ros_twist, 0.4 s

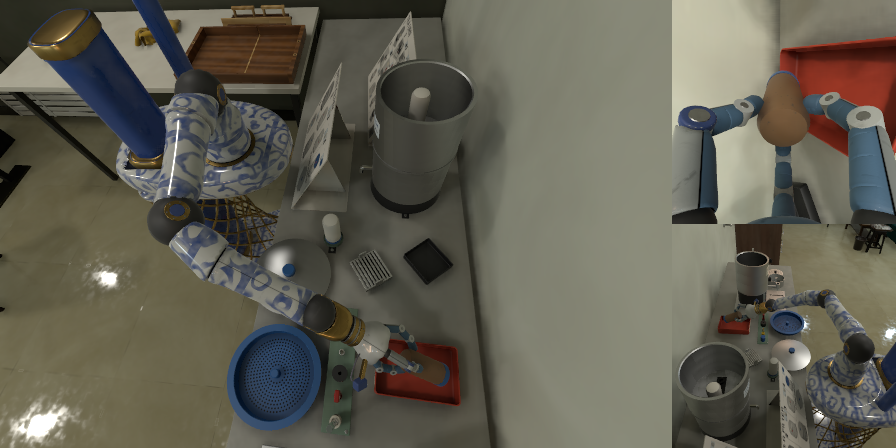R 586 -507 840, 81 -23 -54, -40 47 -79, 44, tips 0 -31 146, 26 14 146, -25 14 146. Camera 478 -576 1593, -11 48 -87, 99 10 -7

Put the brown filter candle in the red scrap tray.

twist: {linear: {x: -0.001, y: 0.004, z: -0.077}, angular: {x: 0.00, y: 0.00, z: 0.00}}
gripper: {position: 0.029}
thumb: {thumb_x: 0.000, thumb_y: 0.000, thumb_z: 0.000}
index: {index_x: 0.000, index_y: 0.000, index_z: 0.000}
middle: {middle_x: 0.000, middle_y: 0.000, middle_z: 0.000}
